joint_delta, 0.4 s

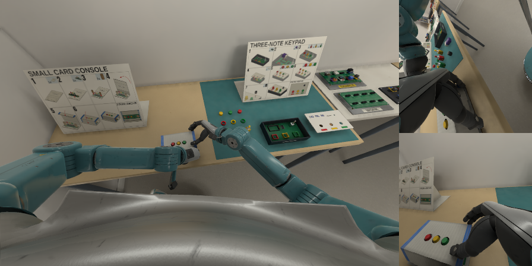R joints 19 17 -45 98 37 -41 48, 419 52 65, -16 75 -64, 98 17 -5, 63, tips 16 7 125, 21 85 125, 4 86 125. L joints 44 34 -88 123 12 -74 22, 323 72 26, 21 32 -92, -47 86 19, 55, tips 15 1 125, 15 -94 126, 6 -44 75. Torso joints 361. Base. Camera 118 3 601, 51 3 -86, 5 -100 0

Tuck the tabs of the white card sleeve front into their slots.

R497500499500499503499485t500500500i500500500m500491499 L496495495499463491505501t500500500i498498499m500500500 B500500500
